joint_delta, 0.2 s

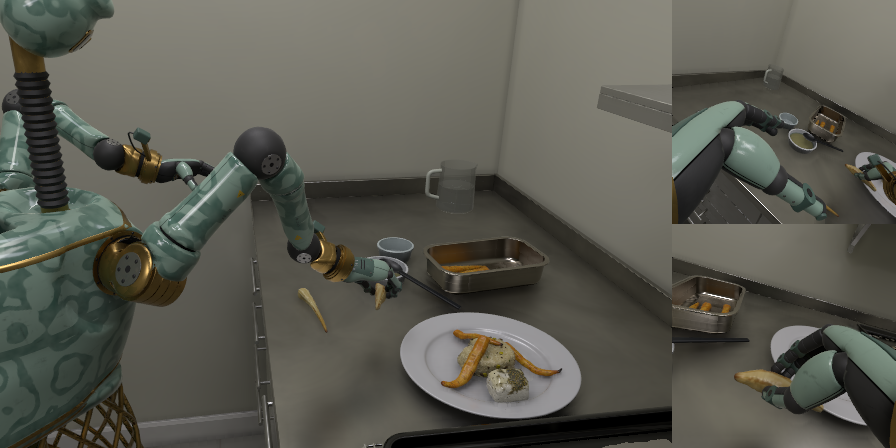R joints 147 23 -9 121 31 42 10, 459 -340 86, 54 7 -84, 41 -89 19, 16, tips 13 25 104, 18 51 105, 3 54 105. L joints 146 38 63 140 46 40 -7, 353 -34 250, 14 -88 -45, -98 -17 2, 81, tips 13 10 103, 18 -89 104, 3 -89 105. Torso joints 694. Camera -373 -813 609, 76 53 -38, 57 -82 2

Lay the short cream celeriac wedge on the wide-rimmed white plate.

R493501459487551519512485t501508498i499496499m500497499
